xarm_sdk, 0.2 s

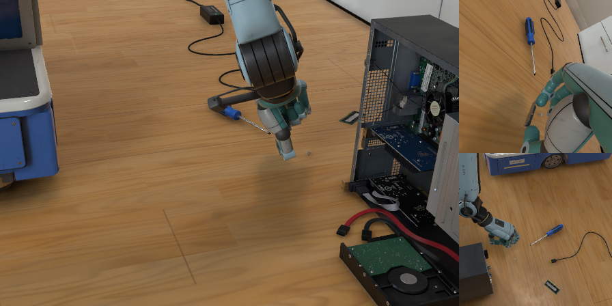R 360 667 42, 5 35 -94, -97 24 3, 21, tips 20 28 128, 20 82 130, 7 52 80, -12 50 72, -26 48 65. Camera 1283 236 573, -83 29 -47, 32 95 3
arm.set_servo_cartesian([359.6, 666.6, 42.4, 178.1, 20.6, -104.4])
arm.set_gripper_position(159)
arm.move_thumb(19.8, 28.1, 128.2)
arm.move_index(19.9, 82.4, 130.0)
arm.move_middle(7.4, 52.0, 80.2)
arm.move_ring(-12.0, 49.5, 71.6)
arm.move_little(-25.9, 47.6, 65.0)

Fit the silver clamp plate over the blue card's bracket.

arm.set_servo_cartesian([350.1, 683.3, 60.0, 182.0, 30.2, -97.6])
arm.set_gripper_position(130)
arm.move_thumb(19.8, 30.0, 127.2)
arm.move_index(21.1, 78.5, 128.5)
arm.move_middle(7.4, 52.0, 80.3)
arm.move_ring(-12.1, 49.6, 71.6)
arm.move_little(-25.5, 47.6, 65.1)
